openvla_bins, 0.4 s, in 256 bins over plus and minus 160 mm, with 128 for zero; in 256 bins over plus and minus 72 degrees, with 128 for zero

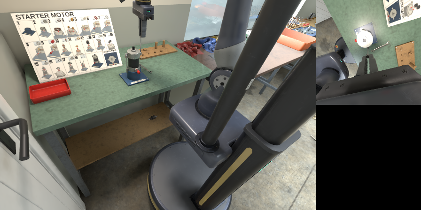R -72 -329 734, -9 73 68, -50 -62 60, 9. Base. Camera 1353, 9 -72 -69

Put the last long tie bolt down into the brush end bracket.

127 130 131 128 128 128 14 128 128 128
